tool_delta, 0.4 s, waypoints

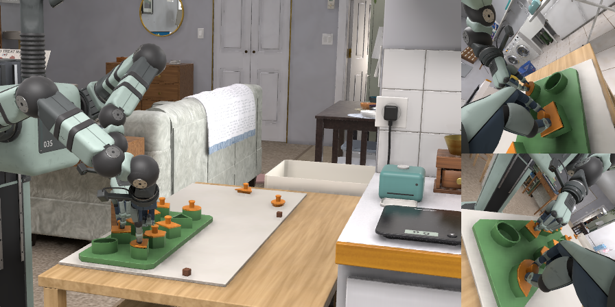R -197 478 1518, 0 100 3, -6 -3 100, 3, tips 13 27 104, 13 49 106, 5 37 56, -8 35 49. L -255 477 1623, 2 100 -3, -43 3 90, 3, tips 13 -28 104, 14 -50 105, 6 -38 53, -9 -36 47. Base. Camera 1305, 0 18 98, 100 -2 0

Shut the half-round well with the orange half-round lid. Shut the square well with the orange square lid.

R501500501500500500501t500499500i500501500m500500501r500500500 L500500502500500500502t500501500i500499500m500500500r500500500 B500500500
